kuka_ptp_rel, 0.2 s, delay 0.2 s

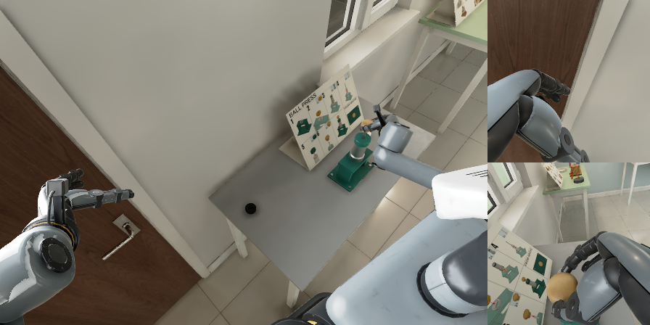R joints -20 48 -5 127 -5 -80 139, 475 -455 311, 69 2 -73, -9 -99 -11, 25, tips 16 16 123, 26 70 125, 6 45 63, -14 43 56. L joints 71 135 -60 115 -50 42 -127, 494 345 681, 41 -62 -66, -81 -59 5, 96, tips 17 13 122, 29 -106 123, 6 -107 125, -18 -107 121. Torso joints 873. Camera 109 230 1102, 52 -24 -82, -55 -83 -10

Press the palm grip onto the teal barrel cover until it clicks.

R: PTP_REL {A1 0.07, A2 -0.26, A3 -0.42, A4 -0.69, A5 -0.45, A6 0.57, A7 0.20}
R: GRIP(10.1)
L: PTP_REL {A1 -0.10, A2 -0.16, A3 0.09, A4 -0.10, A5 -0.10, A6 0.00, A7 0.09}
